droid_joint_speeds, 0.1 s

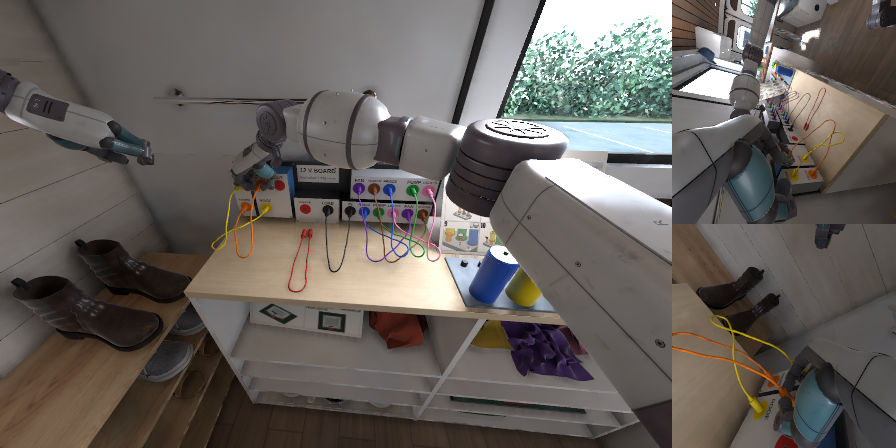R joints 130 7 -91 67 94 -50 -35, 902 238 136, 39 -3 -92, 5 100 -1, 1, tips 25 44 134, 28 73 135, 8 56 78. L joints 137 79 -82 98 124 -64 -91, 745 437 282, 65 -5 -76, 8 100 0, 13, tips 24 -35 133, 26 -82 135, 9 -54 93. Torso joints 289. Base. Head 0 35. Camera 263 0 455, 81 0 -58, 0 -100 0

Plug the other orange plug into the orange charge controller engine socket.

[-0.01, 0.00, 0.00, -0.02, 0.00, 0.00, -0.01, 1.00, 0.005, 0.025, -0.015, 0.004, -0.025, -0.015, 0.000, 0.000, 0.000, 0.00, 0.00, 0.00, 0.00, 0.00, 0.00, 0.00, 0.89, 0.000, 0.000, 0.000, 0.000, 0.000, 0.000, 0.000, 0.000, 0.000, 0.000, 0.000, 0.000, 0.00, 0.00, 0.00]
